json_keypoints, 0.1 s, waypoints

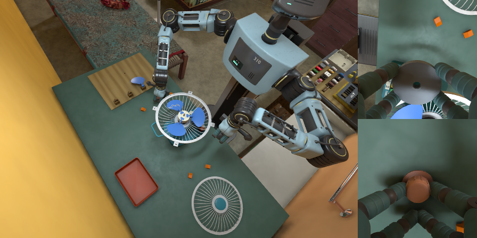R 434 -243 17, 0 -1 -100, -87 -50 0, 19, tips 19 -17 129, 19 18 131, -19 5 130, -19 -4 130. L 400 185 272, 1 -1 -100, 99 17 1, 37, tips 19 26 131, 19 -28 131, -19 -27 131, -19 26 131. Base. Camera 781 246 971, -34 -29 -89, -80 59 11
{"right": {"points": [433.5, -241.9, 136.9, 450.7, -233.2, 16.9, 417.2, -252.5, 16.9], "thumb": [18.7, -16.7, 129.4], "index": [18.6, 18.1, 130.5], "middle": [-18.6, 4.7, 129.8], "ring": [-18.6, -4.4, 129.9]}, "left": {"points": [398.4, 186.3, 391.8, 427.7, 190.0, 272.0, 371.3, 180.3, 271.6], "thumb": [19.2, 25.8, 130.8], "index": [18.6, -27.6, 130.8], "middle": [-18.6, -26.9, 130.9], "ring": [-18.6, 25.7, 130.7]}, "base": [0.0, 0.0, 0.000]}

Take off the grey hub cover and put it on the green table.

{"right": {"points": [433.4, -243.1, 133.4, 443.9, -236.6, 13.4, 423.1, -248.8, 13.4], "thumb": [18.8, 12.5, 113.5], "index": [19.6, -26.7, 94.7], "middle": [-18.6, -34.7, 93.0], "ring": [-18.6, 35.1, 93.0]}, "left": {"points": [379.9, 240.8, 335.3, 401.7, 244.6, 215.4, 359.1, 237.2, 215.2], "thumb": [19.0, 14.1, 127.9], "index": [18.6, -11.0, 126.8], "middle": [-18.6, -9.1, 126.0], "ring": [-18.6, 9.9, 125.8]}, "base": [0.2, 0.5, 0.000]}
